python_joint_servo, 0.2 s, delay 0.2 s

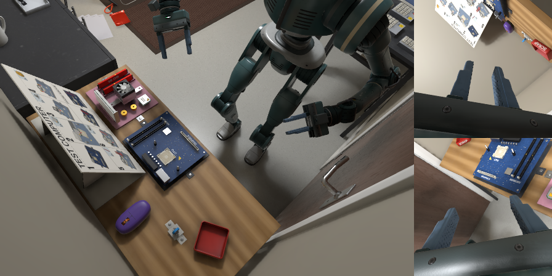R joints 36 60 -27 120 -91 61 11, 466 -175 223, 42 68 -60, 61 -70 -37, 77. L joints -40 27 20 136 -86 26 -32, 366 248 155, 86 -50 -8, 41 78 -46, 29. Torso joints 387. Base. Camera 927 315 891, -40 -26 -88, -69 72 10
right.servo_j([0.628, 1.045, -0.477, 2.089, -1.594, 1.060, 0.185])
right.gripper.move(0.077)
left.servo_j([-0.702, 0.479, 0.348, 2.379, -1.497, 0.461, -0.553])
left.gripper.move(0.029)
torso.move(0.387)
base.move(0.000, 0.000, 0.000)

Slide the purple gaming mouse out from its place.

right.servo_j([0.837, 0.837, -0.656, 1.943, -1.770, 1.240, 0.415])
left.servo_j([-0.628, 0.161, 0.255, 2.262, -1.111, 0.560, -0.820])
left.gripper.move(0.000)
